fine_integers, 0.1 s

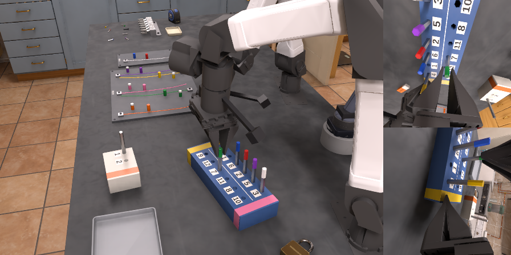R 321 30 48, 36 76 -53, 23 48 85, 0. L 323 141 94, 5 -14 -99, 93 37 -1, 15. Camera 377 737 555, 1 -83 -56, -100 1 -2
32082,3043,4786,5700,25152,13859,0,32261,14107,9383,16894,25023,-1376,1459

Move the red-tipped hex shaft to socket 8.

32077,3035,4793,5700,25151,13835,0,32286,14091,9614,16869,25030,-1371,2260
